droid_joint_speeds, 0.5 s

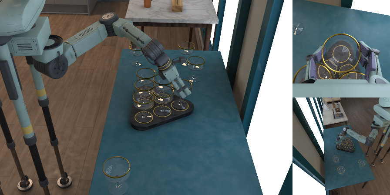R joints -50 100 83 114 -70 -81 108, 805 -44 128, 56 6 -82, 10 -100 0, 90. Torso joints 582. Base. Camera 575 -1188 933, 4 80 -60, 100 -5 1

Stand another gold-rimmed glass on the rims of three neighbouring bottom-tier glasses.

[0.00, -0.01, 0.01, 0.00, 0.02, 0.00, -0.01, 0.12, 0.000, 0.000, 0.000, 0.000]
